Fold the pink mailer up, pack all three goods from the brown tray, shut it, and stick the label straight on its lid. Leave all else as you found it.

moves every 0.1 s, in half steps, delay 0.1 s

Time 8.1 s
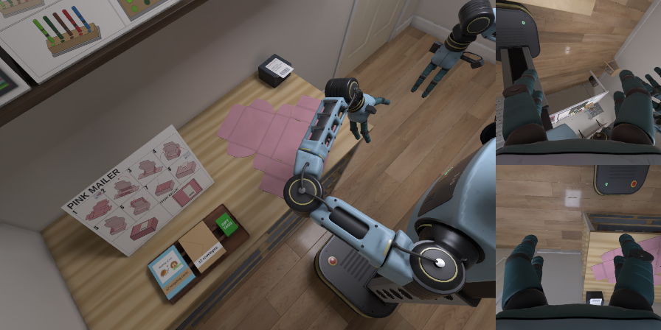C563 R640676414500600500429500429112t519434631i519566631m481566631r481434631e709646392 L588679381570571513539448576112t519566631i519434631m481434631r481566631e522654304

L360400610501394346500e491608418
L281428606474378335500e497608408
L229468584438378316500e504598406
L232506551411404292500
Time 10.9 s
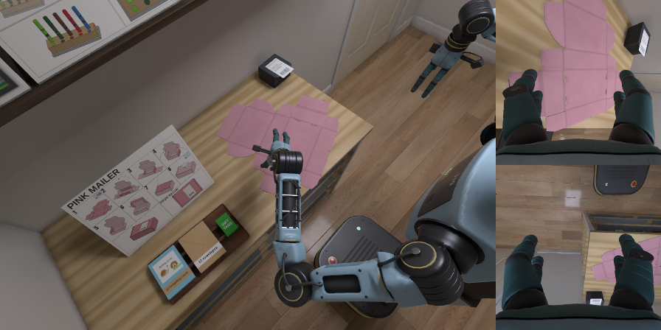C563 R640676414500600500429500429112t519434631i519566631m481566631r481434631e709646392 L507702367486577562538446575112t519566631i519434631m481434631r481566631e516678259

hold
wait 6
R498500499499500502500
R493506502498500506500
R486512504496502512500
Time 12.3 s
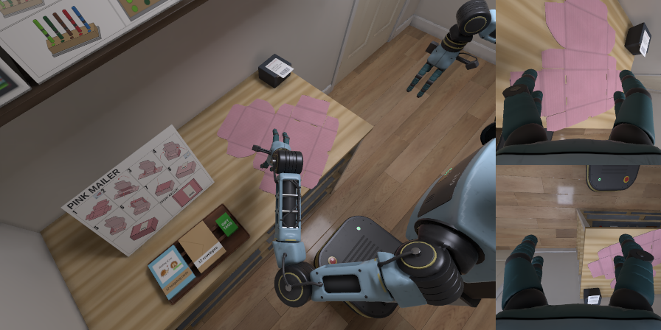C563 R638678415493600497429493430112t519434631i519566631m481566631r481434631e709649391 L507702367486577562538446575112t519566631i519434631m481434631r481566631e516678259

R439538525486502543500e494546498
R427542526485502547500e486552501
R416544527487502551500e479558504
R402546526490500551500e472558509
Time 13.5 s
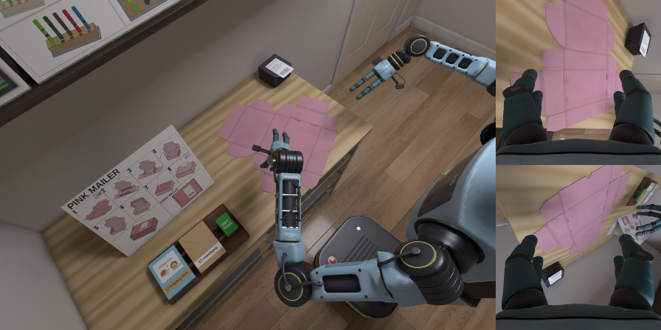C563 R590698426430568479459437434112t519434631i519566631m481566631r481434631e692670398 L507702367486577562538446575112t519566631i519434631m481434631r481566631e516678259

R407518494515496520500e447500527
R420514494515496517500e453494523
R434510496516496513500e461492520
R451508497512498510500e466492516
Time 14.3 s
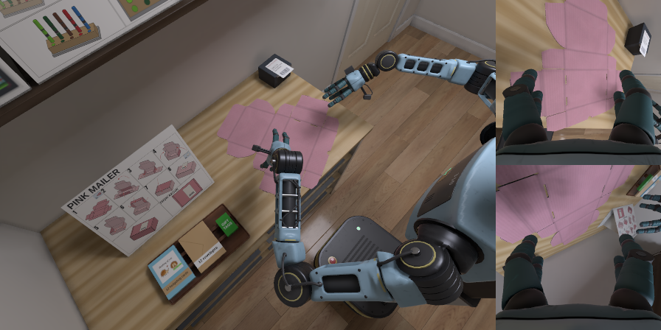C563 R563703425420557483475441423112t519434631i519566631m481566631r481434631e679670405 L507702367486577562538446575112t519566631i519434631m481434631r481566631e516678258

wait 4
R501496496
hold
hold
hold
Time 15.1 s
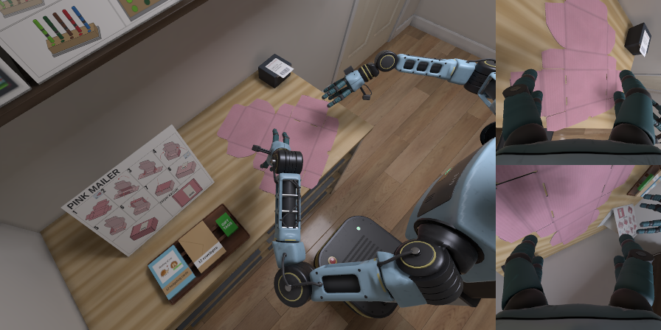C563 R563703425420557483475441423112t519434631i519566631m481566631r481434631e678670405 L507702367486577562538446575112t519566631i519434631m481434631r481566631e516678258

R467512525522498502500t500502500i500498500m500498500r500502500 L472532509t500498500i500502500m500502500r500498500
R433526551540498504500t500512500i500488500m500488500r500512500 L446564518t500488500i500512500m500512500r500488500
R402536573557496505500 L431584516t500488500i500512500m500512500
R395540579562496506500t500511500i500489500m500489500r500511500 L434584506t500489500i500511500m500511500r500489500
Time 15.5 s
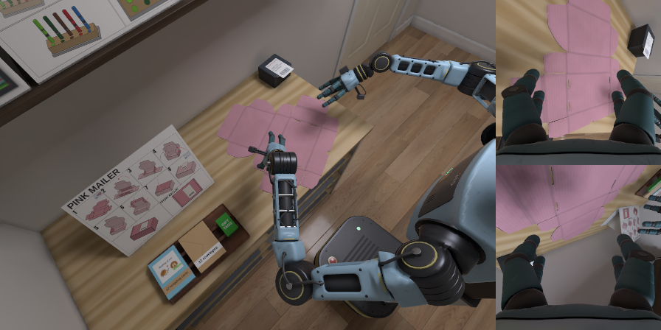C563 R559704428419557487476448418109t519438631i519563632m481563632r481437631e674672406 L503706369486577562538446575109t519562631i519437631m481437631r481563631e516679259

R402542577560498505500t500511499i500490499m500490499r500510499 L445578494t500489500i500511500m500511500r500489500
R416546569552498506500t500511500i500489500m500489500r500511500 L456570490t500489500i500511500m500511500r500489500
R437554559536500503500t500511500i500489500m500489500r500511500 L472554490t500497500i500505500m500505500r500495500
R457564550520502501500t500504500i500494500m500494500r500506500 L485536493t500486499i500523499m500523499r500477499
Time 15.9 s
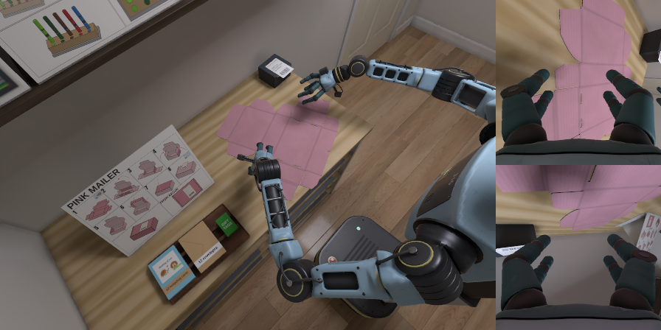C563 R542712442417556503480476405080t519453631i519549631m481549631r481451631e656677405 L493720369486577562538446575080t519547631i519451632m481451632r481549632e518682260

R470568543513510500500t500516499i500476498m500476498r500524498 L495518496t500499500i500501500m500501500r500499500e499500502
R480566535510516500500t500504500i500494500m500494500r500506500 Lt500484498i500522497m500522497r500478497
R487550523510516500500t500517498i500475496m500475496r500525496 Lt500504500i500494499m500494499r500506499
R494534511508512499500t500494500i500508500m500508500r500492500 Lt500504500
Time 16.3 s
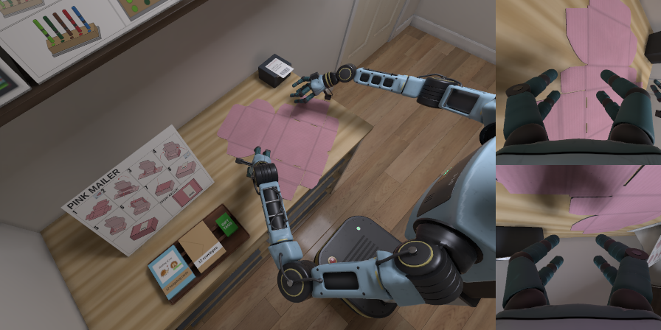C563 R535724451417555512477486404051t519465631i519532631m481532631r481468631e644680402 L491725369486577562538446575053t519536631i519466631m481466631r481534631e519682260

Rr500491500
Ri500514501m500514501
hold
hold
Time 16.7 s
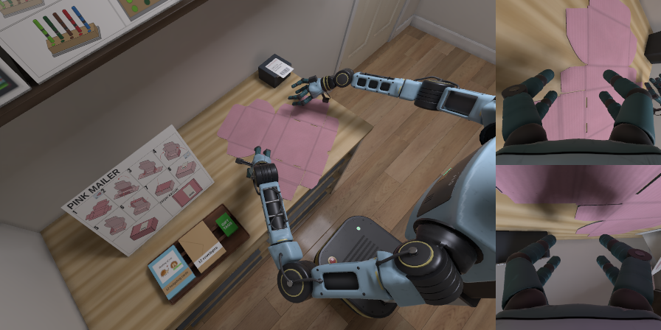C563 R534727452418554517473489404060t519461631i519537631m481537631r481463631e642681400 L491725369486577562538446575068t519543631i519458631m481458631r481542631e518682260

hold
hold
R501522496504508498500 L500522497
R499544492507512498500e488508490 L498544493
R498556490507514498500e484510487 L498556493
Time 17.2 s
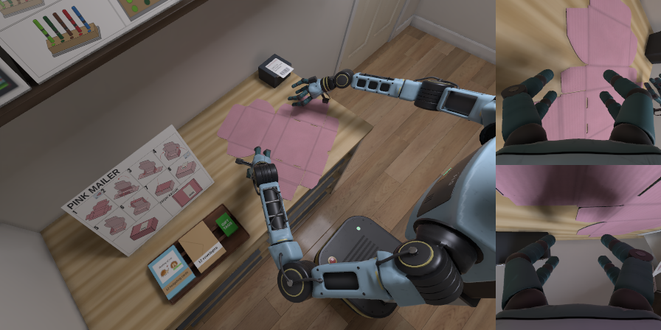C563 R534729452419555519471490405064t519460631i519540631m481540631r481460631e642681400 L491726369486577562538446575069t519543631i519457631m481457631r481543631e519682260

R502546491e486510489 L499548494500502500500
R521530484494494501500 L508530491500506500500
R544512474480484499500 L516512487500510500500
R555498464468486482500 L521502484502514501500
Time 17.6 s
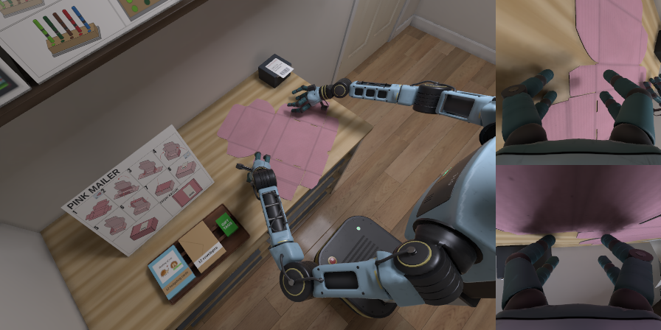C563 R535737450420555522468491406064t518460631i519540631m481540631r481460631e641683398 L491734368487577562539446575069t519543631i519457631m481458631r481543631e520685260

R555496460461498459500 L525500482500516500500
R553498463460508442500 L522500482500516500500m500498501
R553502466462516436500 L521500484500516500500
R557504464469516446500 L521502484500516500500
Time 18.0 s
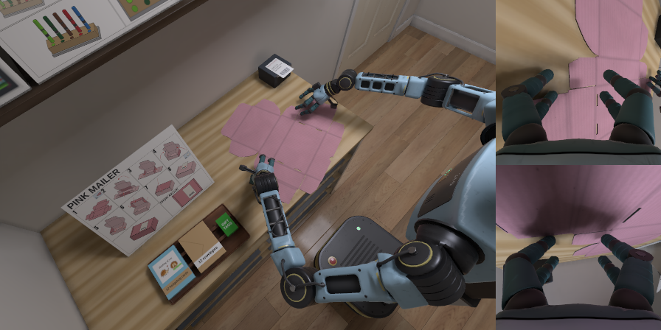C563 R544736444433574507466478408063t518461631i519540631m481540631r481460631e646679402 L495734365492577564545446571069t519543631i519457631m481459631r481543631e520684257

R563504461475516461500t502499501 L524502483500516500500m500497500
R566504456484516479500 L528502484500516500500m500496500
R570504451490516490500 L528500484500516500500m500495500
R571506450495516496500t502498500 L528500484500516500500m500494500
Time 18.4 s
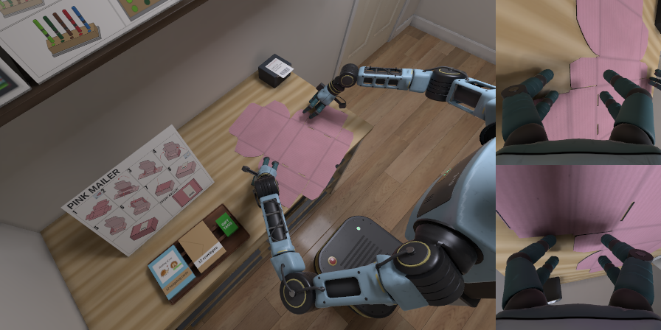C563 R554736438450586503453476415062t518461631i519540631m481540631r481460631e650675405 L498734362498577564552446566069t519543631i519457631m481460631r481543631e520683254

R570506449497516497500e582492504 L528500484498516499500
R570506449497516500500 L528502484498516499500m500494500
R568506447497516500500t501497500 L528502484498516499500
R570506446496516499500 L528502484501516498500m500494499
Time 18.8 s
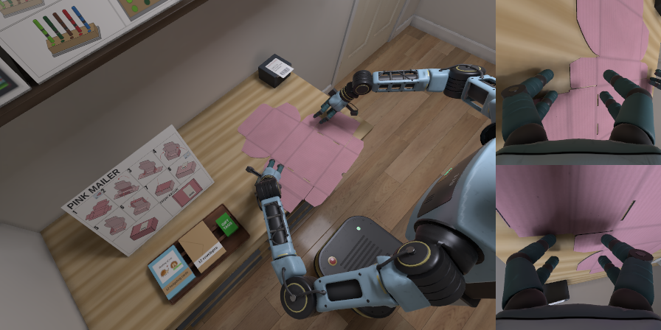C563 R565736430451587508445476420063t519461631i519540631m481540631r481460631e663674406 L503734360504577564558447562069t519543631i519457631m481458631r481543631e520683251

R566506448496514499500 L529502483501514498500
R555506454496510499500t500497500 L528502481501510498500
R539506465 L525502482
R523506478 L518502487
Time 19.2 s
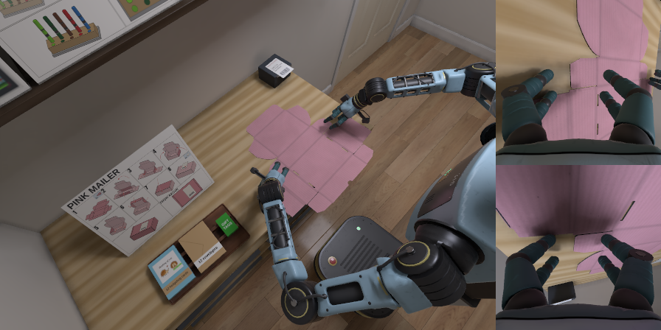C563 R575736422452587511439476424063t519461631i519540631m481540631r481460631e675671406 L507734357508577563562446557069t519543631i519457631m481457631r481543631e520682249

Lm500495500
Rt501497501
hold
hold
R496484499 L491488511
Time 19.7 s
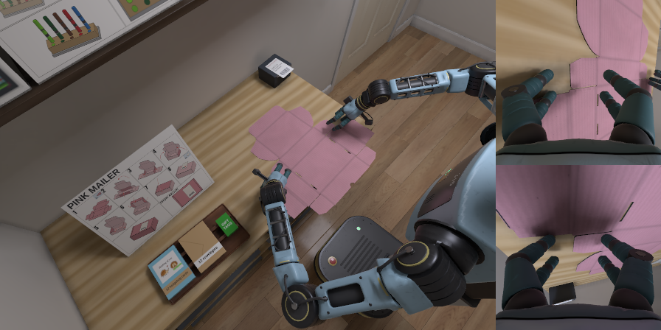C563 R577736420452587511439476424064t518460631i519540631m481540631r481460631e677671405 L509734356509577563563446557069t519543631i519457631m481457631r481543631e520682247

R491464492500502500500 L478476524500500497500
R483460451505506497500t501498500 L467470540504502485500
R484472399510508490500t500501499 L464474548509504473500m500502500
R484488358514510486500t499502499 L466482555514506457500m500504500
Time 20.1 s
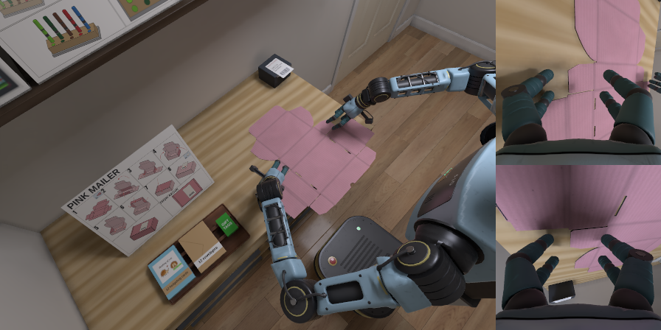C563 R576733420453587511439476425066t519458632i519540631m481540631r481460631e677670406 L507732358510577563562446557069t519543631i519457631m481453631r481543631e519682250

R485494344515510484500 L466488558517506447500
R485496341515510484500 L467492560521504442500
R483498342515510484500t500501500 L471494561523502446500
R485500347514510486500e388560464 L483506550526492459500
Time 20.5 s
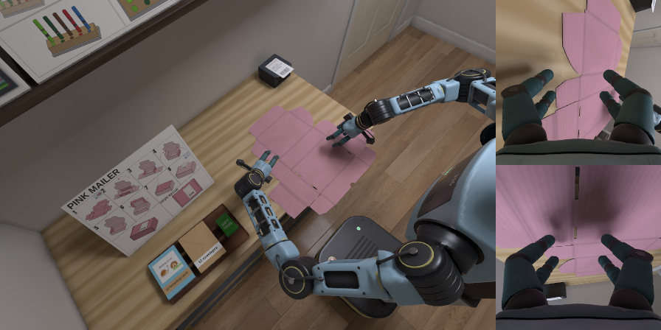C563 R573731398460590520433487427064t519459631i519540631m481540631r481460631e668677404 L501729368530567567548428550069t519543631i519457631m481456631r481543631e520684265

R487506361513510487500 L495518535527484473500
R491524403510506490500 L500520516520484488500
R497540446
R501542483
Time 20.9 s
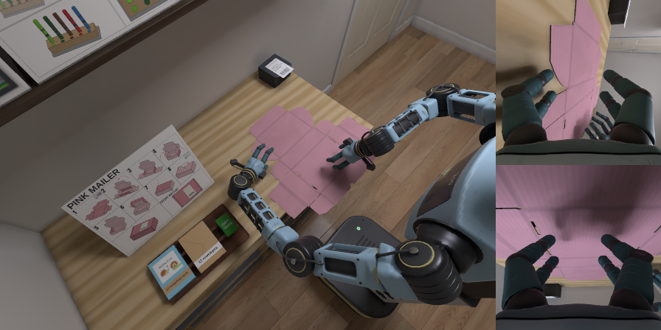C563 R570732372470590530428499431064t519460631i519540631m481540631r481460631e651687398 L498730376541547578527412539070t519543631i519457631m481456631r481543631e524687275

R503532497 L503502500500498500500
R503522500
R501516498
R501512498
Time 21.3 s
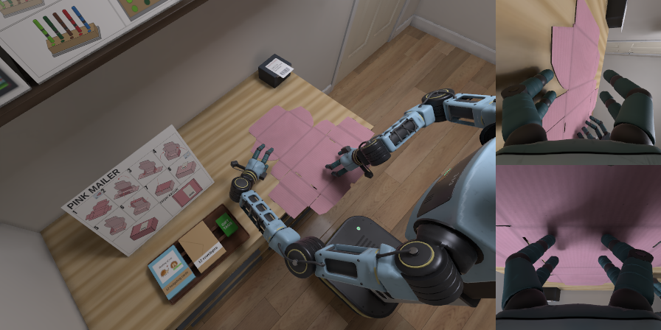C563 R570738370471590531428500431064t519460631i519540631m481540631r481460631e650689395 L498731377539545580526411538070t519543631i519457631m481456631r481543631e524688275

hold
hold
R503502500
hold
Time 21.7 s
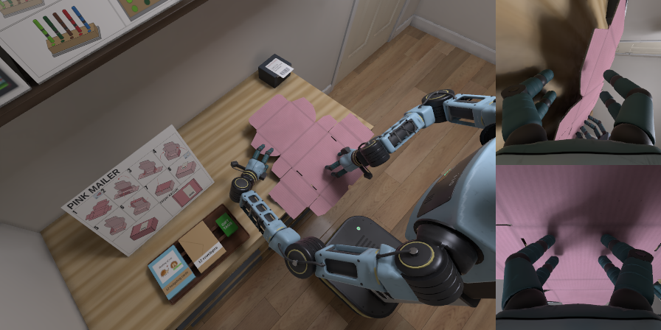C563 R570739370471591531428500431064t519460631i519539631m481540631r481460631e650689395 L498731376539545580525411538070t519543631i519457631m481456631r481543631e524688275

Ri500501500
hold
hold
Rt500500501 L503498500
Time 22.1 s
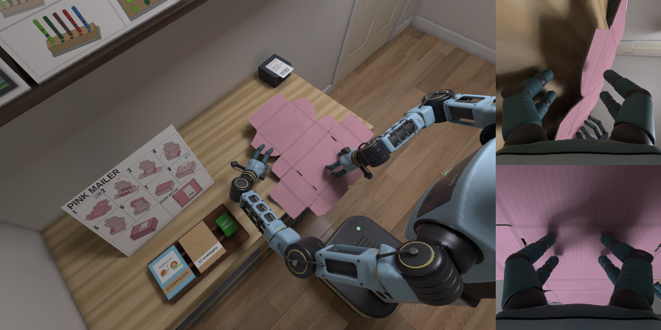C563 R570739370471591531428500431064t518460631i519540631m481540631r481460631e650689395 L498731376539545580525411538070t519543631i519457631m481456631r481543631e524688275

Ri500501500 L504498501
hold
hold
hold
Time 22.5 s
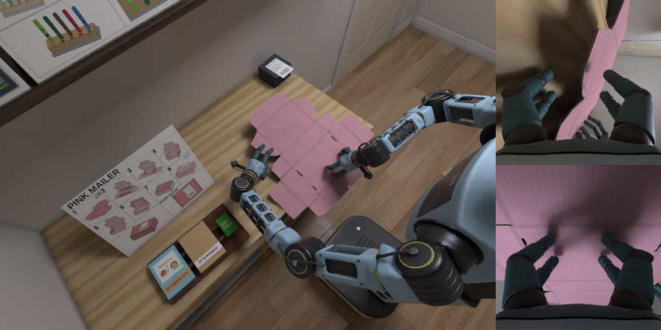C563 R570739370471591531428501431064t518460632i519540631m481540631r481460631e650689395 L498731377539546580525411538070t519543631i519457631m481456631r481543631e524688275

L519498518
Rt501500500 L535498539503498500500
L550498556
L556498561504498498500e515504530
Rt500500499 L556498561503498500500
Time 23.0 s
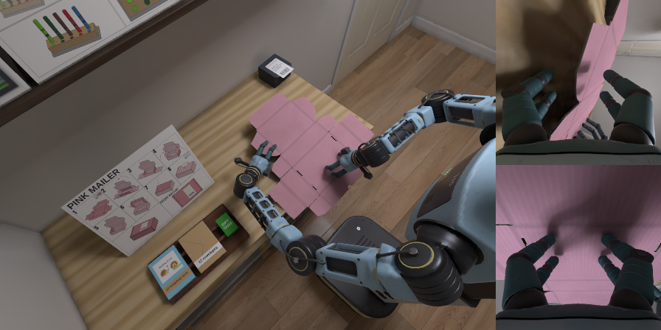C563 R570739370471591531428501431064t518460632i519540631m481540631r481460631e650689395 L501731380539545580525411538070t519543631i519457631m481456631r481543631e526689277

R503498503500500503500 L553498558503498500500
R501486514510500510500 L539498541503498500500
R501472527519500521500
R498470532530500530500i500499500
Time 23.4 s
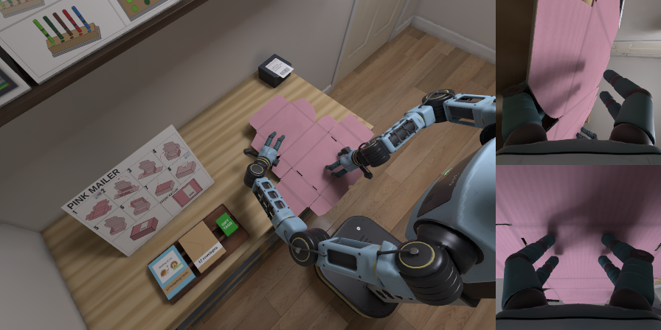C563 R570739370471590531428500431064t519460631i519540631m481540631r481460631e650689395 L510731390539543581524410536070t519543631i519457631m481456631r481543631e528689282

R493478528535500536500
R488490521541500538500
R486498517540500540500 Li500500501
R490508510530500530500 L501498498
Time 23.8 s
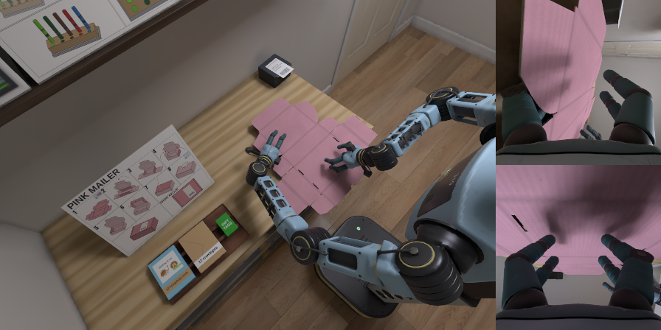C563 R569735376455576547428500431064t519460631i519540631m481540631r481460631e654689396 L512731392538543582524410536070t519543631i519457631m481456631r481543631e529689283

R495518503519500521500
R499524502511500512500
R500524500508500506500 Lm500501500
R501522498505498504500t500500501
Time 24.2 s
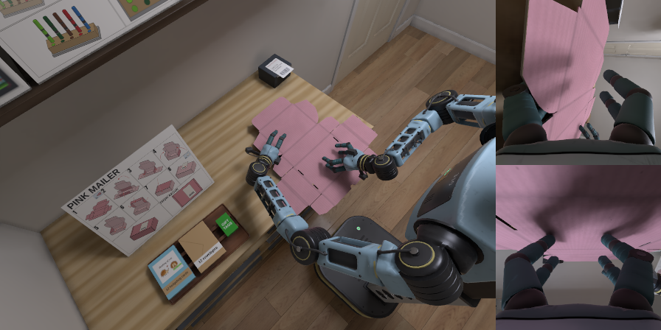C563 R567736378445561557428500431064t518460630i519540631m481540631r481460631e655691394 L512731392538543582524410536070t519543631i519457631m481456631r481543631e529689283

Ri500501501
R502518501t501501501 Lm500502501
hold
Rt501502501 Lm500504501
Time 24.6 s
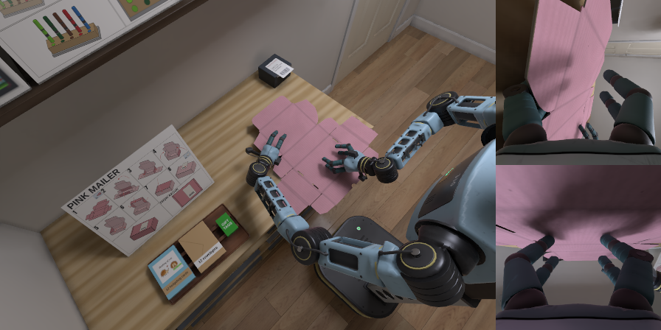C563 R567737377443558559428499431064t518459631i519539631m481540631r481460631e655691394 L512731392538543582524410535070t519543631i519457632m481455631r481543631e529689283

Ri500502501
Rt502502501i500503501 L501494496507504508500t500488500i500511499m500501500r500487500
L506490487520510524500m500499500
Rt502502500 L508486478532516536500t500488500i500511500r500488501
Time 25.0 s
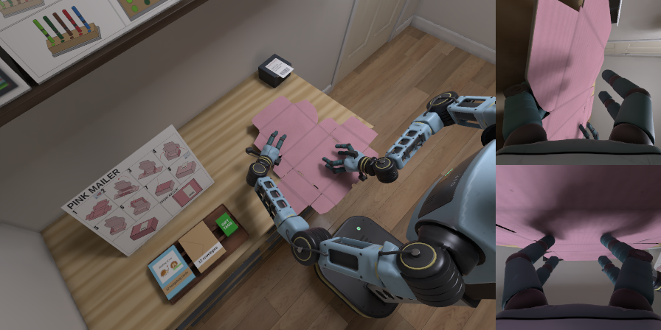C563 R567737377443558559428499431064t518459631i519539631m481540631r481460631e655691394 L512731392538542582525410535066t519541631i519459632m481454631r481541631e529689283

Rt502502500 L510486472540520545500t500488500i500497500r500488500
Rt502502500i500503500 L510484472542522547500t500488500r500488500
L511484470543522548500t500497499i500508499m500507500r500495499
R502518501500500497500 L510484469543522548500t500491496i500529494m500525498r500482494
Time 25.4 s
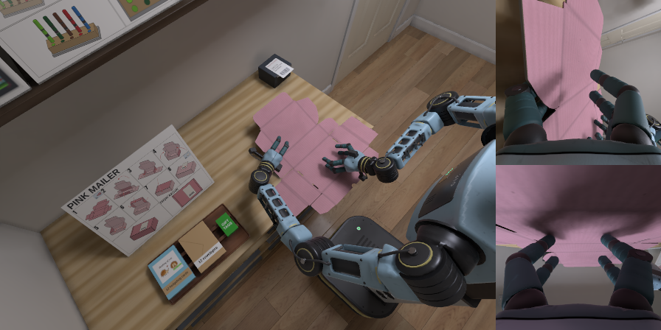C563 R567737377443558558428499431064t518460631i519539631m481540631r481460631e656691394 L514728388538534586548413513047t519524631i519461631m481453631r481526631e531694277

L510484469543522548500t500481490i500547483m500544490r500468483
Rt502502500 L514480470543520548500t500473486i500550474m500550481r500460475
Ri500503501 L522474469543520548500t500481490i500536478m500536484r500472481
L529472467545520549500t500483494i500527484m500523487r500479488
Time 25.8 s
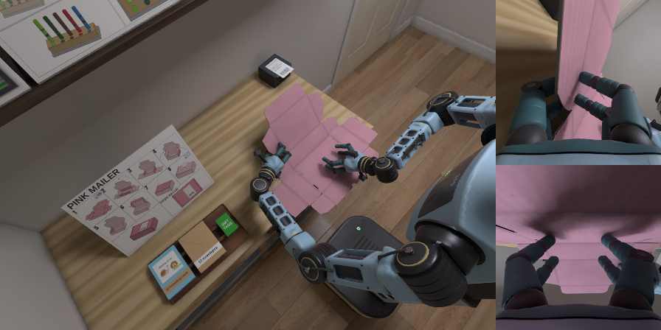C563 R567737377443558559428499431064t518460631i519540631m481540631r481460631e655691394 L515725383541523588570430485000t519507623i519492624m481488626r481501621e534697272

Rt503502500 L532474464546522548500t500490499i500520491m500514494r500485494
R500516500 L534478461546522548500t500495502i500513496m500506498r500492499
L537482461546522545500t500502503i500506499m500498500r500499501e517512475
L540486460545520546500t500508505i500498502m500489503r500507504
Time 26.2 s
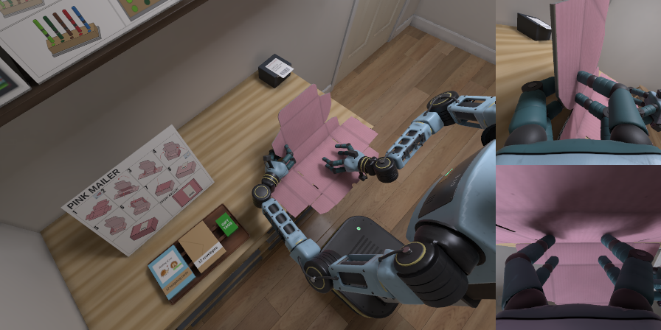C563 R567737377443558558428500430064t519460631i519540631m481540631r481460631e656691394 L521720377547510588583463459000t519504626i519490627m481487628r481502625e538700268

L543492463548520546500t500510504i500494503m500484503r500510504
Rt502503501 L544496461548522546500i500494503r500511505
L541502461548524546500t500509502i500493503m500501502r500514504
L539506462543524545500i500496501m500506501
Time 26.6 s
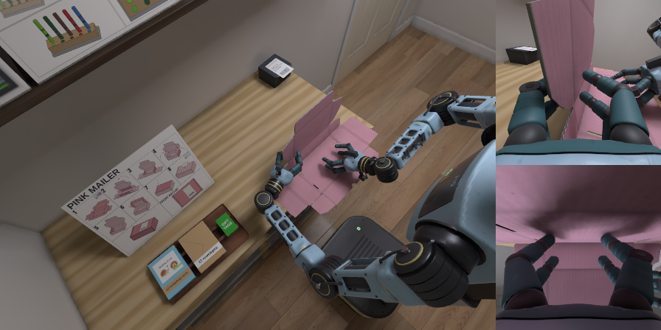C563 R567737377443558558428500430064t519460631i519539631m481540631r481460631e656691394 L526718371554502584584494446014t519513630i519483630m481475630r481509629e541703264

L527506473530518532500i500498500
Ri500504501 L516504487516510518500t500502500
hold
Li500503500
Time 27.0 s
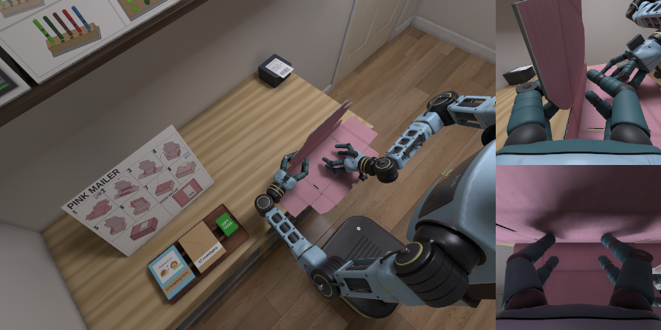C563 R567737377443558559428500430064t519460632i519540631m481540631r481460631e655691394 L532719365563497578576522439027t519519631i519476632m481479632r481519631e543703264

Li500504499
R500500500500500500500t502502500 L500500500i500505499m500502499
Li500505499
Ri500504500 L500500500i500506499
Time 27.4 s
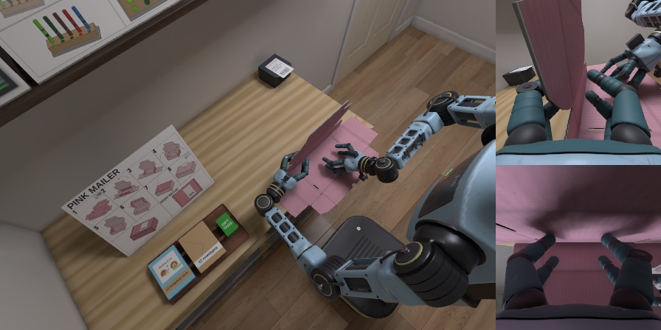C563 R567737377443558558428500430064t519460632i519540632m481540631r481460631e656691394 L531719365563497578576523439026t519520631i519477632m481480631r481519631e542703264

Rt501502499
Ri500499499 Li500505499
Ri500497499 Lm500499500
Rt500499500
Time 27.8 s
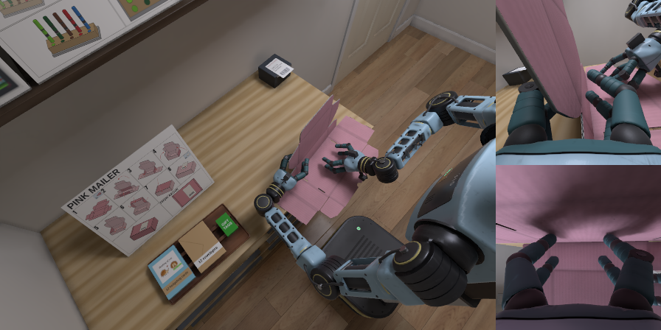C563 R567736377443558559428501430064t520462631i519543631m481540631r481460631e655691394 L531719365563498578576522439023t519520631i519481631m481481631r481519631e542703264

Ri500498500 L503500500502500501500
R502510501 L511502493508502509500
R502516501498502499500t499498501 L521506486518506522500
R503518503t499498501 L532512477526512534500
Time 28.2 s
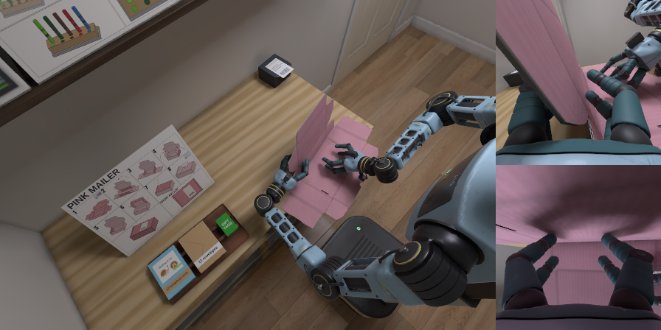C563 R567737377443558559428500431062t520462630i519540631m481540631r481460631e655691394 L532719365563497577575526439022t519520631i519482631m481480631r481519631e543704263

R503518503t499498501 L537516471533518545500
Rt500498501 L536522468534522550500i500502499
Rt500497500 L534526468534524553500
Rt501497500 L530528470531522554500
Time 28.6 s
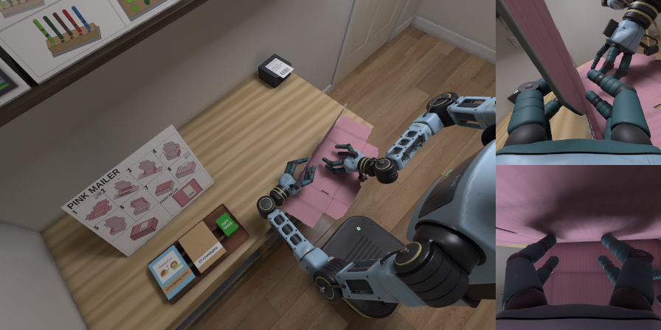C563 R567737377444558559427499431062t518461631i519540631m481540631r481460631e655692393 L537721361570500572562550440024t519520631i519480631m481480631r481520631e544704262

L527530473528520551500
L524530476524518550500
L522530479522516546500i500505499
L517522485516512534500i500506499
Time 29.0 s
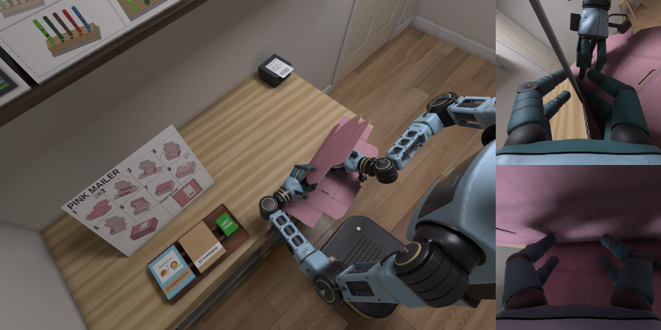C563 R567737377444558559427499431062t518461631i519539631m481540631r481460631e655692393 L542727355576512563533577446026t519520631i519478631m481480631r481520631e544704260

Rt502497501i500501501 L509514492508508519500
Li500507498
Rt502496500 Li500507498
Rt502496500 Li500508498
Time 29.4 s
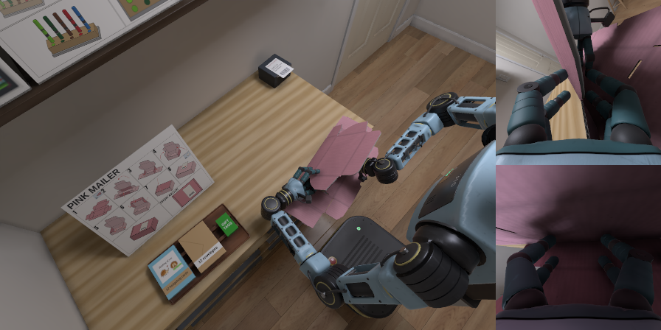C563 R567737377444558559427499431062t518461631i519539631m481540631r481460631e655692393 L544729353577518561522583449025t519520631i519478632m481480631r481520631e544704258

hold
Rt502496500i500502500
Li500507498
hold
Rt502495500i500502501
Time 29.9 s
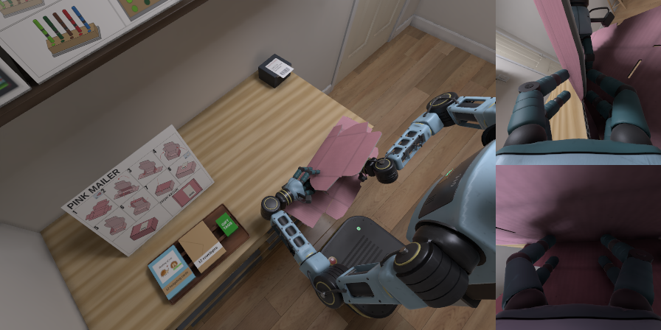C563 R567737377444558559427500431062t518461631i519539631m481540631r481460631e655692393 L544729353577518561522583449023t519520631i519480631m481480631r481520631e544704258

hold
Rt503495500
Ri500503501
hold
L495492506494496488500t500502500i500503498m500498500r500502500
Rt502495500 L481474521481488459500
L465458536466476431500t500502500i500502499r500502500
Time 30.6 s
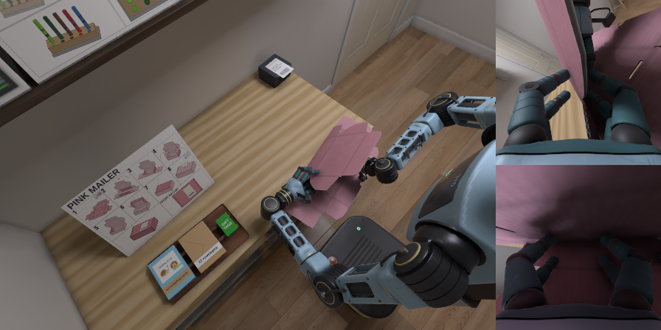C563 R567737377443558559428500431062t519461631i519539631m481540631r481460631e655692393 L544729353577517561523582448023t519520631i519481631m481480631r481520631e544704259

Rt502494500i500504500 L454454550453468415500i500501500
L448458558444464411500i500499500e496498520
L443466562438462414500i500498500e491496514
L440476565434462416500i500498500e488494508
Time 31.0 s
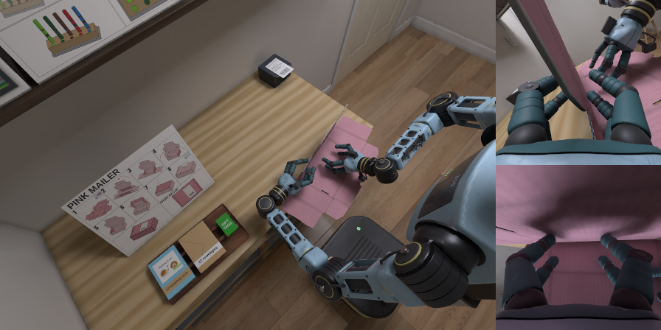C563 R567737377443558559428500431062t519460631i519539631m481540631r481460631e655692393 L536721362569500573565544438024t519522631i519482630m481478631r481522631e544704263

L438484563429462419500i500498501e484490507
Ri500505501 L432492543434466429500i500498501
L419496489452476451500i500498501
L405500436473484473500
